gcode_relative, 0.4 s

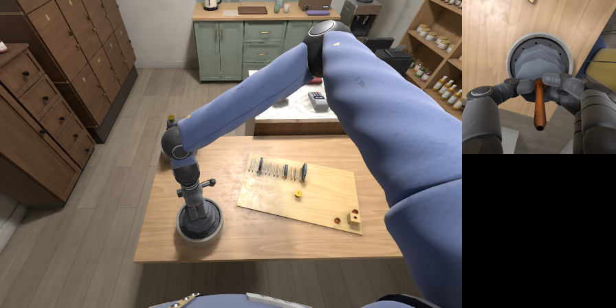R 502 132 959, 0 0 -100, -95 -31 0, 13, tips 0 -20 158, 15 15 160, -15 16 160. Base. Head 0 50. Camera 135 -2 1729, 64 0 -77, 0 -100 0

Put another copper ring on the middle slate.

G91 G1 X0.3 Y0.1 Z2.2 A0.0 B0.0 C0.0 S16.1
M100 (thumb) 0.0 -6.1 1.8
M100 (index) 0.0 5.9 2.1
M100 (middle) 0.0 7.1 2.9
